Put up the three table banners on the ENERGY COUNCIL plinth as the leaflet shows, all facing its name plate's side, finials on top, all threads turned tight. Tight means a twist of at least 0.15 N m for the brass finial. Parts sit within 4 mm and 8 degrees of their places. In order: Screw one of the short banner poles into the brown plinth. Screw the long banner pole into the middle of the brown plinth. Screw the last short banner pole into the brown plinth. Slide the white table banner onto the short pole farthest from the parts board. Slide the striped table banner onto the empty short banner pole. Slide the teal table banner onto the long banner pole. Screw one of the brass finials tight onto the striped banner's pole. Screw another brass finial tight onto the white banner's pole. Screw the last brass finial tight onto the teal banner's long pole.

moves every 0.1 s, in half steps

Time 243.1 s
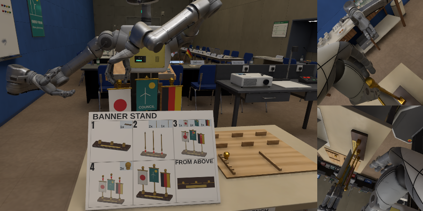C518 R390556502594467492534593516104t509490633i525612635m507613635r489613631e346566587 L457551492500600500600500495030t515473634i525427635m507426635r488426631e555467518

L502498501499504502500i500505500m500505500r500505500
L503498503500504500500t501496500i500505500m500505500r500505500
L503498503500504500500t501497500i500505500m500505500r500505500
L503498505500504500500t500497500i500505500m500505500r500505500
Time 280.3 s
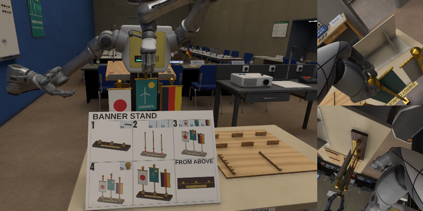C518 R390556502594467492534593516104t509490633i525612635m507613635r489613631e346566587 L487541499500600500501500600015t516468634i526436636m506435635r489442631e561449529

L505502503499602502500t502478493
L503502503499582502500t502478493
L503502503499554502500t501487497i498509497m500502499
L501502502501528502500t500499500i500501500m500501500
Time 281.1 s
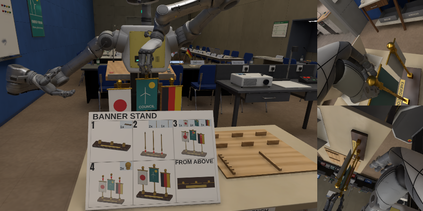C518 R390556502594467492534593516104t509490633i525612635m507613635r489613631e346566587 L487541499500600500549500587020t515470634i526434636m506434635r489441631e580456532

L501498504500440500500t499504500i500495500m500495500r500495500e438468492
L499498504500412500500t499507500i500489499m500490500r500491500
L497496503500394500500t499505500i499492499m500493500r500487500e382464483
L497498503500386500500t500501500
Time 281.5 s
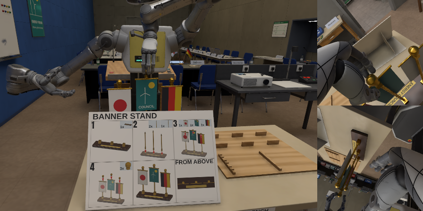C518 R390556502594467492534593516104t509490633i525612635m507613635r489613631e346566587 L486541499498600501486499599034t514476634i525425635m506425635r489429631e563449530

L501498502499386498500t500498500i499500500r500493500
L504500501499386496500e390504485
L501498502501386498500
L499498502501388498500
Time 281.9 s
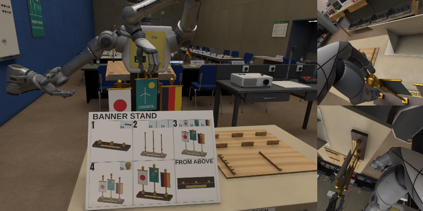C518 R390556502594467492534593516104t509490633i525612635m507613635r489613631e346566587 L486541499499600500417499556032t515474634i525425635m506425635r489425631e542449527

L501500502501386498500
L501500502501386498500e452540479
L502500501501386498500
L502500501502388501500
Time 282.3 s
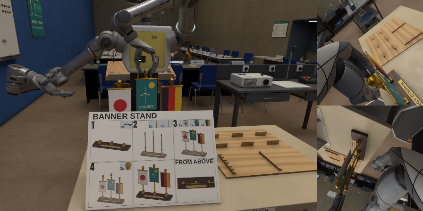C518 R390556502594467492534593516104t509490633i525612635m507613635r489613631e346566587 L486541499500600500403500477032t515474634i525425635m506425635r489425631e533457522

L503500503502388501500
L505500503500386500500e520536480
L504500501500386500500
L504498501499386502500
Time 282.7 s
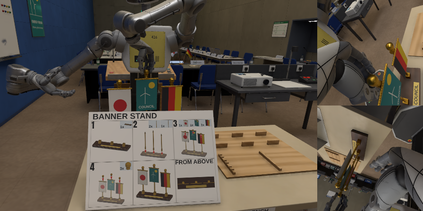C518 R390556502594467492534593516104t509490633i525612635m507613635r489613631e346566587 L486541498501600499451500413032t515474634i525425635m506425635r489425631e538464518

L504498501501386502500e568518494
L503498503501388502500
L505500503501386502500
L505498503499384504500e596486522
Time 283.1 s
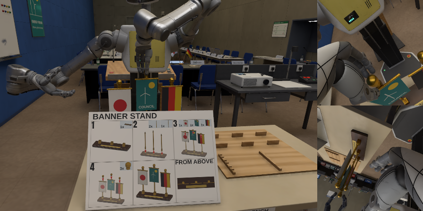C518 R390556502594467492534593516104t509490633i525612635m507613635r489613631e346566587 L487541498501600500520499402032t515474634i525425635m506425635r489425631e554465519

L505498503499396504500
L503496503501418504500
L501496502501446502500t501496500i500502500m500503500r500504500
Lt501495500i500504500m500505500r500505500
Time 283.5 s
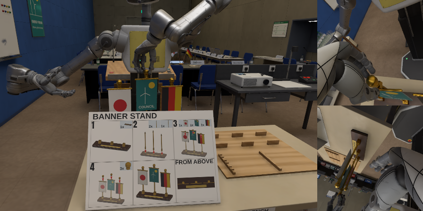C518 R390556502594467492534593516104t509490633i525612635m507613635r489613631e346566587 L487541499501600500573500432029t515472634i525426635m506427635r489427631e568461524

L501498502499496502500t501495500i500504500m500505500r500505500
L502498501499504502500t501496500i500504500m500505500r500505500
L503498503499514502500t501496500i500504500m500505500r500505500
L503498503499534502500i500504500r500503500
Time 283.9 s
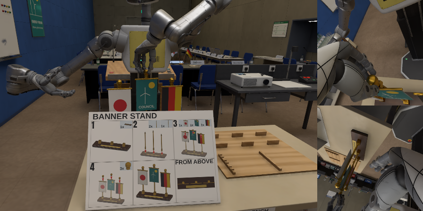C518 R390556502594467492534593516104t509490633i525612635m507613635r489613631e346566587 L487541499500600500568500427019t516467634i525431635m506432636r489433632e568461524

L501500502500560500500t500497499i500501499m500501499r500504500
L498500501500586500500t501488496i499505498m500502498
L498500501498604499500t502481494i499509497m500504498e404520472
L499500504498612499500t502481494i499511497m500506498
